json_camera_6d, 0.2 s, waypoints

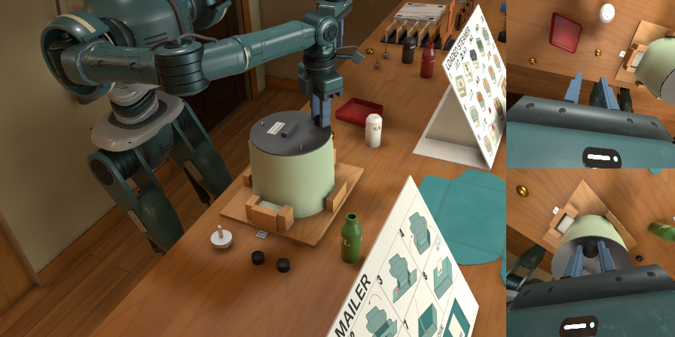R 152 -115 1081, 10 80 60, 43 51 -75, 26. L 212 -321 1239, 9 79 61, -50 56 -66, 30. Base. Camera 761, -10 -80 -60
{"right": {"position": [0.152, -0.115, 1.081], "rotation": [0.899, -0.328, 0.289, 0.426, 0.510, -0.747], "gripper": 0.026}, "left": {"position": [0.212, -0.321, 1.239], "rotation": [0.860, 0.243, -0.448, -0.502, 0.563, -0.657], "gripper": 0.030}, "base": [0.000, 0.000, 0.000]}

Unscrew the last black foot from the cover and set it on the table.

{"right": {"position": [0.151, -0.114, 1.081], "rotation": [0.587, -0.531, 0.611, 0.804, 0.292, -0.518], "gripper": 0.000}, "left": {"position": [0.212, -0.321, 1.239], "rotation": [0.860, 0.243, -0.448, -0.502, 0.563, -0.657], "gripper": 0.030}, "base": [0.000, 0.000, 0.000]}
